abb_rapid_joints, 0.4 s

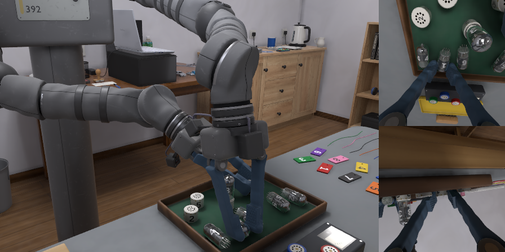R joints 46 -10 -75 62 10 -45 64, 619 282 28, 69 53 -50, -61 79 0, 24. L joints 70 20 -76 53 86 -85 64, 735 193 28, 26 2 -97, -10 99 -1, 20. Camera 1081 -72 346, -85 41 -34, 43 90 1
T_ROB_R: MoveAbsJ [46.2,-10.1,-75.5,61.7,9.9,-45.1,64.3], vmax, fine, tool0;
T_ROB_R: g_MoveTo 23.5;
T_ROB_L: MoveAbsJ [69.5,19.6,-76.4,52.5,86.1,-84.8,64.2], vmax, fine, tool0;
T_ROB_L: g_MoveTo 20.0;

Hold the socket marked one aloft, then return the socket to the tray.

T_ROB_R: MoveAbsJ [48.4,-6.1,-73.0,71.1,25.5,-49.9,60.4], vmax, fine, tool0;
T_ROB_R: g_MoveTo 0.0;
T_ROB_L: MoveAbsJ [70.7,23.1,-70.6,54.2,93.0,-84.2,55.2], vmax, fine, tool0;
T_ROB_L: g_MoveTo 0.2;
